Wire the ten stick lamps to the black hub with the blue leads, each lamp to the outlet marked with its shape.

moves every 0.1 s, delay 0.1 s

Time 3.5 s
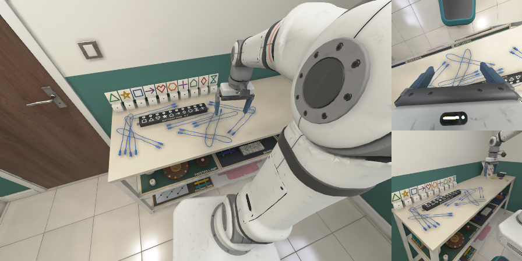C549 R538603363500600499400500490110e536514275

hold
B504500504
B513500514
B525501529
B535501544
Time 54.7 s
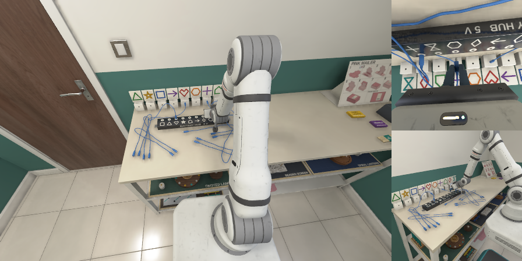C549 R524654423489560579401500487010e533536334

R500510501
R500508500
R500506499
R500507499
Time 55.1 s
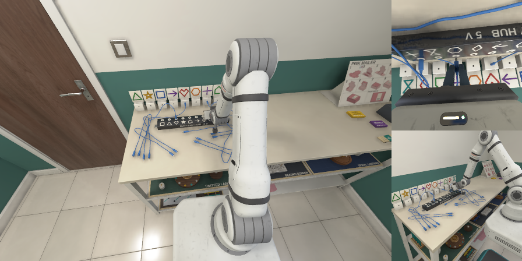C549 R524658423489560579401500487010e533538337

R500508500
R500509500499500500500
R500512500498500500500
R500513500
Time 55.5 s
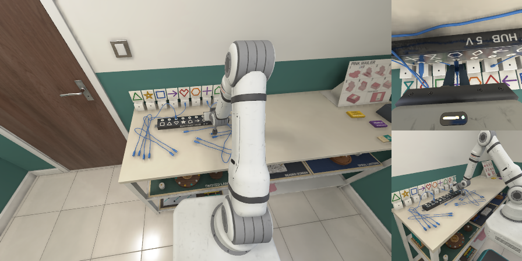C549 R524660424489559580401500487010e533540339

R500512500
hold
hold
R500504500
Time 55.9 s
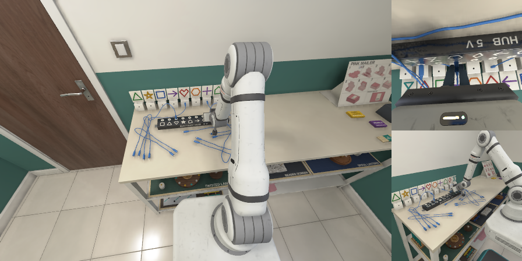C549 R524661424489558580401500487010e533541340

R500500500498500500500
R500498500499500500500
hold
hold
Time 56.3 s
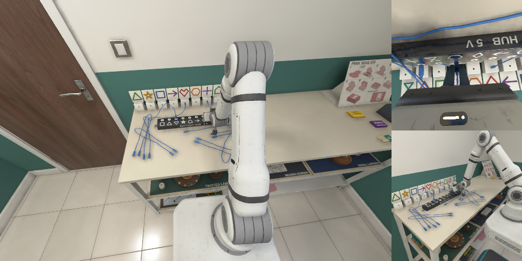C549 R524660423489560579401500487010e533540338

R500498500500500500510
R500498500501500500509
hold
hold
hold
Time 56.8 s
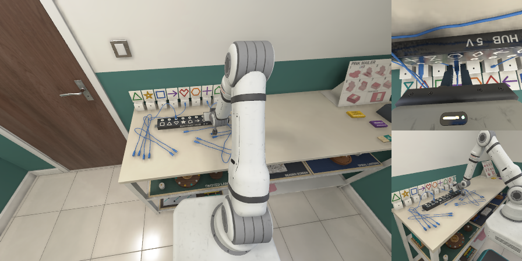C549 R524660423489559580401500487019e533540338

hold
R500494497499499498500
R499483492498497495500
R495473487497493489500
R488472484494487482500
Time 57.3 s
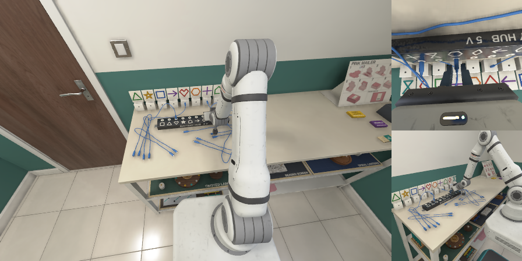C549 R524656421490561579401504484019e532535332

R481478483491482478500
R475484481489478477500
R470489479489476479500
R467493478488475481500
